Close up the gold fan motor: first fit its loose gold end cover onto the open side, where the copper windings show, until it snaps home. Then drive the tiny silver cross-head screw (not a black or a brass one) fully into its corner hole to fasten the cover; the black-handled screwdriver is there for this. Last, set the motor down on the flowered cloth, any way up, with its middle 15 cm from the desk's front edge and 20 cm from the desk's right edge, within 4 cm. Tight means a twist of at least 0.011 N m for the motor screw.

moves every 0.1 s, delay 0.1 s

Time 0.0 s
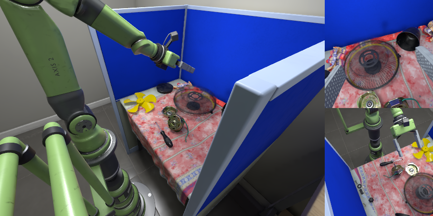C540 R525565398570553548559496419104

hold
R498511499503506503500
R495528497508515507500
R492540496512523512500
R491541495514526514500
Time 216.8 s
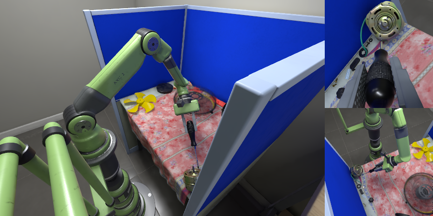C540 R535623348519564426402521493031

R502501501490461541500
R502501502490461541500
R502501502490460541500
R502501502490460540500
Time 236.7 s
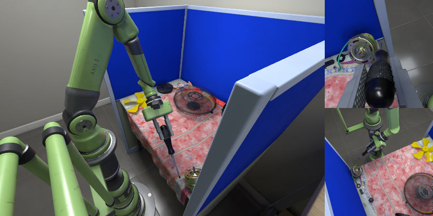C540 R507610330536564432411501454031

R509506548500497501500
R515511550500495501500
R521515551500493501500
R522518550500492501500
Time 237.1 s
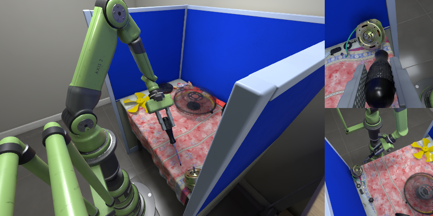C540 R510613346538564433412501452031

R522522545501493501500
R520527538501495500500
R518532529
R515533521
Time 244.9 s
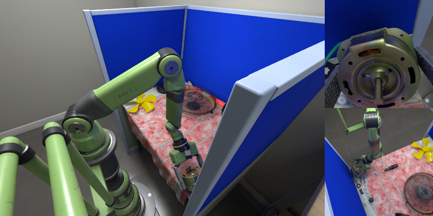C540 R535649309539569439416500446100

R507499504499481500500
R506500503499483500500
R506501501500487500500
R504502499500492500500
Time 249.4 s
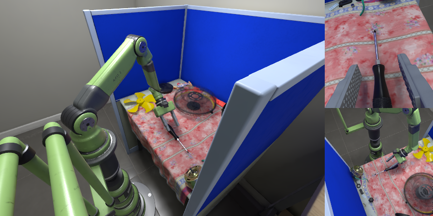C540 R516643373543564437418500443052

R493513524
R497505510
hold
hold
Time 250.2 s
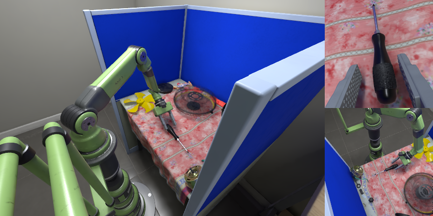C540 R515654382542564436416500446052

R503517496500501500500
R502514497
hold
hold
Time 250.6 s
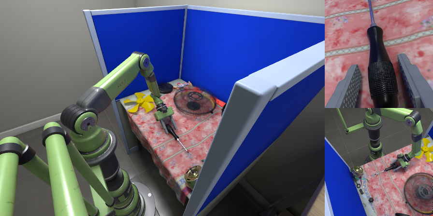C540 R515660380541564435415500447052

R500500500
R500500500501500500460
R500500500500500500460
R500500500500500500460
R500500500500500500460
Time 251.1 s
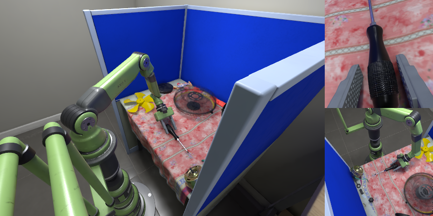C540 R516660380541564435415500447042

R500500500500500500490
R500500500500500500490
R500500500500500500490
hold
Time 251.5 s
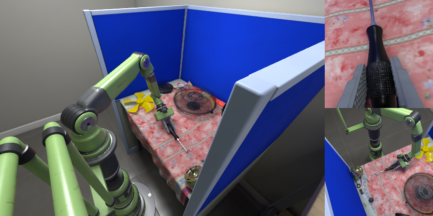C540 R516660380541564435415500447031

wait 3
R501485499504505494500
R502471498508512488500
R502468497514521479500
R502475496517527473500
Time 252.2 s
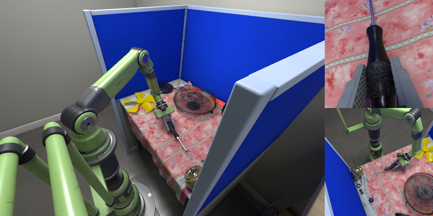C540 R516653380541565436411512456031

R503480496519530469500
R504480496520531469500
R505479494521532469500
R507477492520532470500
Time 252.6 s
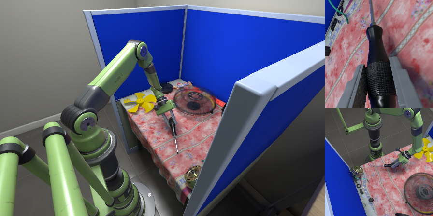C540 R517645378541565437416554501031

R510470488520532469500
R512463484519532469500
R513461478519532468500
R513464473519532469500
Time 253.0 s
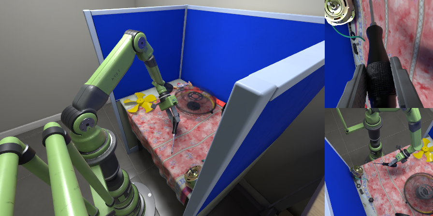C540 R521633373541566437455575549031

R511472473519532469500
R508480476519532469500
R506488479519532469500
R505491481520532469500
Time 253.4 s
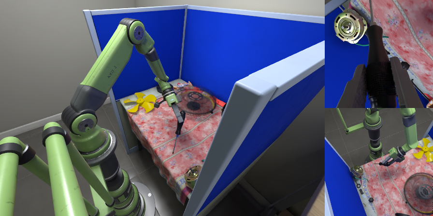C540 R525623363541566437513565575031

R504493484520531469500
R504493485521531469500
R503494486521531470500
R503495486520530471500
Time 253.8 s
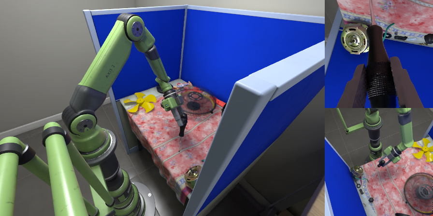C540 R527620356542566438565527572031

R502502491513520481500
R501509496
R500512501501502498500
R499510502
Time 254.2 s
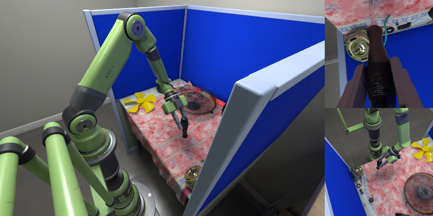C540 R528621353542567438583500556031

R497506505500500500500
R494504509
R490506514
R488508517
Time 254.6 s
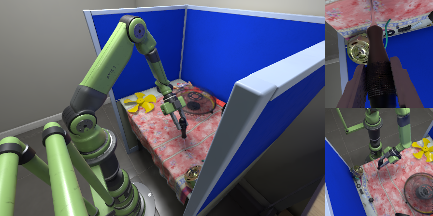C540 R526624355542566438583500556031

R487510520
R486512520
R486514521
R487516520
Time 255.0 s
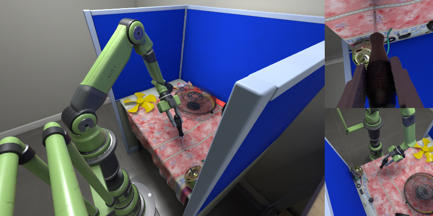C540 R521627363543566438583500556031

R487518519
R488518517
R489518516
R490518514
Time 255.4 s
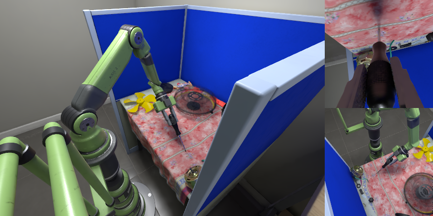C540 R516633370543566438583500556031

R491518513
R493516510
R496510507
hold
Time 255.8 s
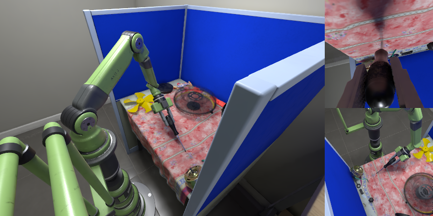C540 R513640375542566438583500556031

hold
hold
R500493498
R499485495
R497475487
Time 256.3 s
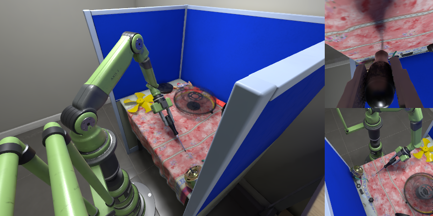C540 R513640375542566438583500556031

R496471478499499501500
R495473472495490507500
R496479472491481513500
R496485472487474518500
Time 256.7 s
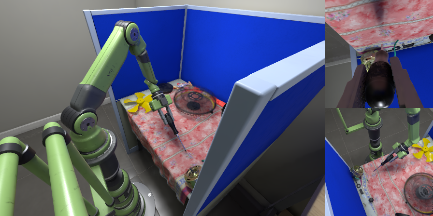C540 R511630368542567439580504560031

R496487473486473519500
R495488473485471520500
R495488474486472520500
R495489474486472520500
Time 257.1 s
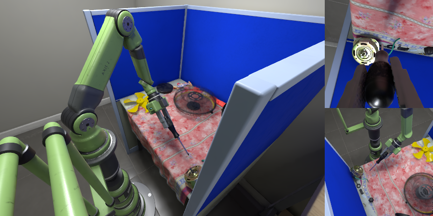C540 R510624357547568444549533581031

R496490474487473519500
R500496478490480514500
R503502484494488508500
R504504492497495503500
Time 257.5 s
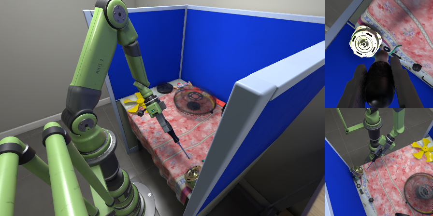C540 R509621347549571449508554583031

hold
hold
hold
R502499500488489511500
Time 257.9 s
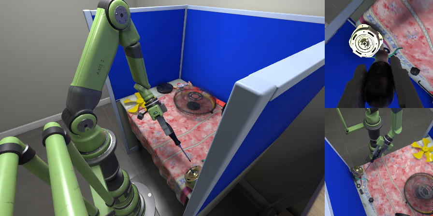C540 R510622345549571449503557582031

R504499500475477523500
R505499499468467529500
R504499498468462529500
R503498497469460529500
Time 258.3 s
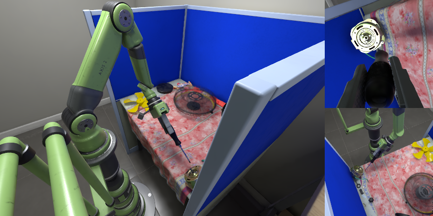C540 R511621345547567443462574556031

R504499498469460529500
R504499499469461529500
R504500500469461529500
R504500500469460529500
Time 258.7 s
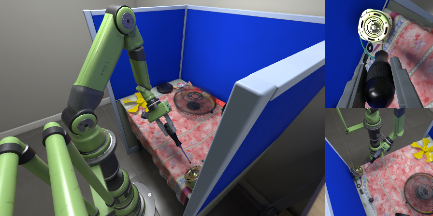C540 R513621344553562442420560492031

R504501500470460530500
R504501501470461529500
R504501501469460529500
R504502502469460529500
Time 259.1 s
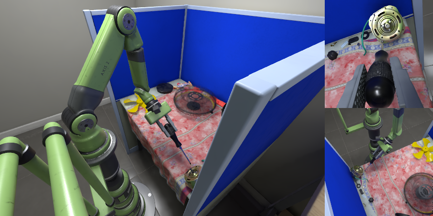C540 R514622344559561447426512433031

R503502502469460530500
R502502502470461529500
R502503501472463527500
R501502501481475518500
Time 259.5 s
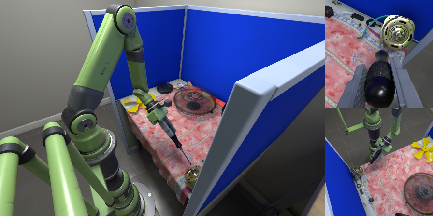C540 R515622345561564453476458412031

R500501500491489508500
hold
hold
hold
R500501500490487509500
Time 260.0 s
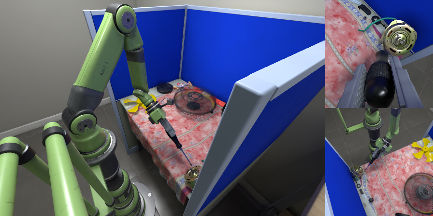C540 R516623345561565455496446416031

R500503501480474519500
R501504500474466525500
R501505500474466525500
R501505499473466525500
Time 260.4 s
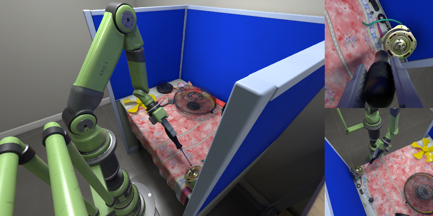C540 R516624345560568457529432433031

R501505499473466525500
R501506498473465526500
R500505497474466525500
R500505497474466525500
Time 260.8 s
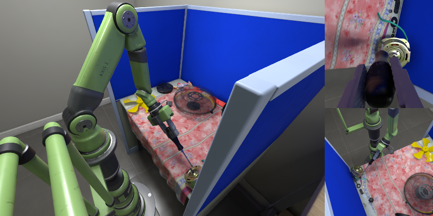C540 R516626345555572458573434482031

R500504497475468524500
R501504497483478516500
R502503497
R502503498
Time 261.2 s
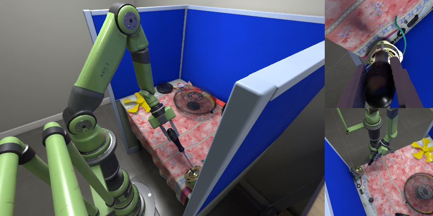C540 R516628343550575457586461533031

hold
R501502499
R501502498
hold
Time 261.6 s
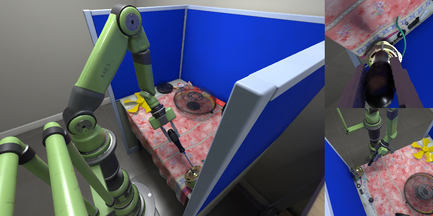C540 R517629343551575457586462535031

R501502498
hold
hold
hold
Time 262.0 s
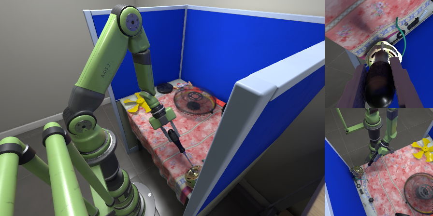C540 R517629343551575457585462535031

R499499500
R497496502
R495494504
R494493505
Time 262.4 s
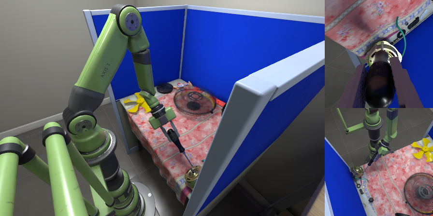C540 R516628343551575457586462535031

R496495503
hold
hold
hold
